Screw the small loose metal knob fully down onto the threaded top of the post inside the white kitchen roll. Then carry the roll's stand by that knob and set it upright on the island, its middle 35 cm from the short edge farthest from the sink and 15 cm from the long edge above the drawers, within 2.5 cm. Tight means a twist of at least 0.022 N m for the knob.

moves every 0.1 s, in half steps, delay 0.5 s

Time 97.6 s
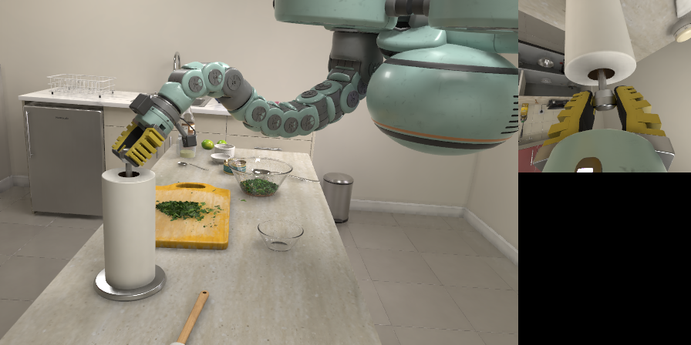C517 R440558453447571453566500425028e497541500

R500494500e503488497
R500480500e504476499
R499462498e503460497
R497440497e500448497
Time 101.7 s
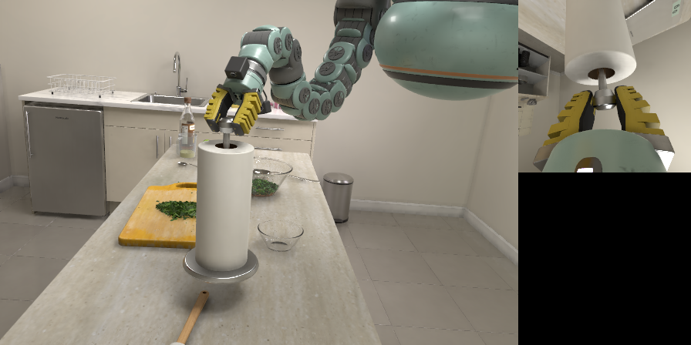C517 R490538440473571434593500463027e519529499

R564518492500476500500
R556516494500476500500
R544516496500478500500
R537512497500480500500
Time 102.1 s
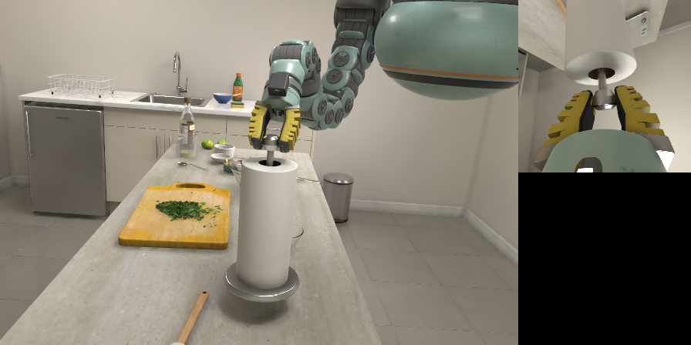C517 R510544437485571431598500479027e528535499

R524504498500486500500
R516502500500492500500
R506510500
R501520502
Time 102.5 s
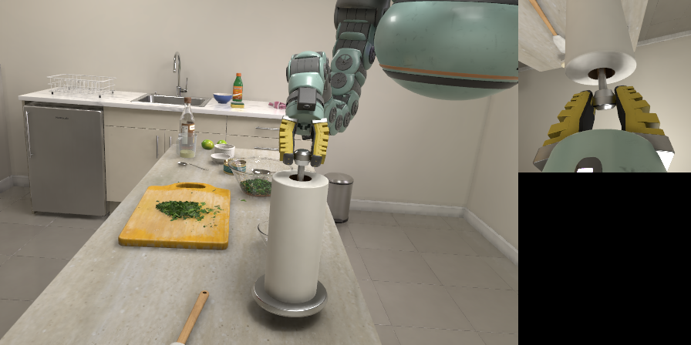C517 R523549435497571429600500496027e535540500

R498520501
R498516501
R500510500
R500508500500502500500
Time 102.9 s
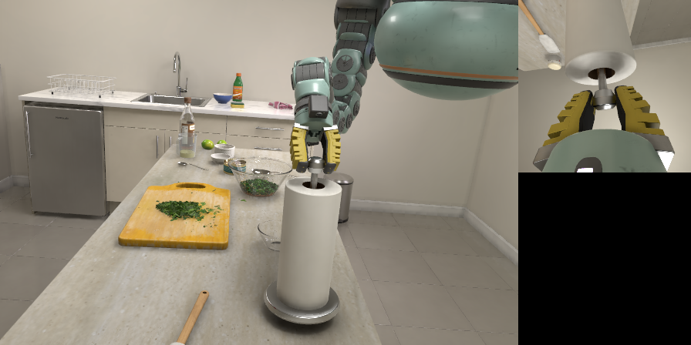C517 R528552435503571430600500505027e536541500

R498502501500516500500
R498500501500530500500
R501498502500540500500
R500498500500540500500
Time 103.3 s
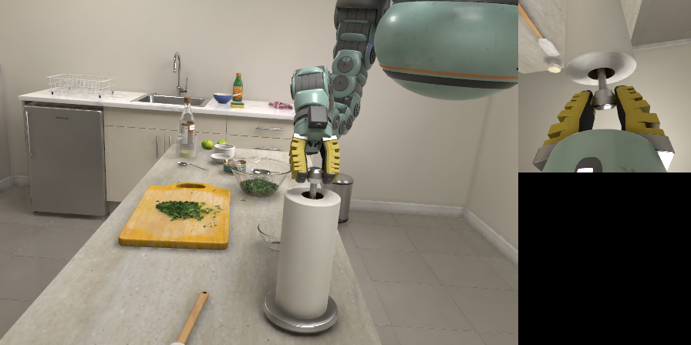C517 R527557435503571429600500505027e537544502

R498496501500526500500
hold
hold
R499502498500516500536
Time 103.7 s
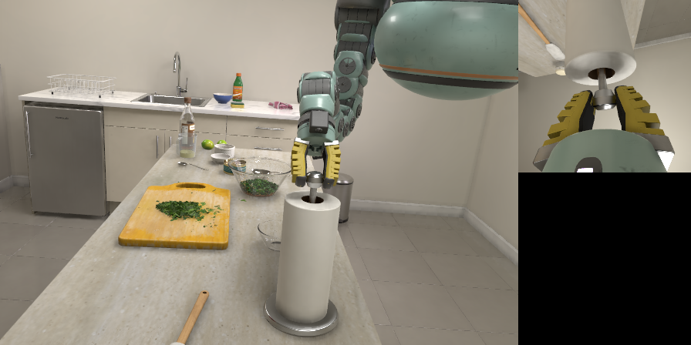C517 R528558435494571430600500491028e540545503

R499502498500532500500
R502502499500540500500
R500502503501542502500
R501502502500542500500
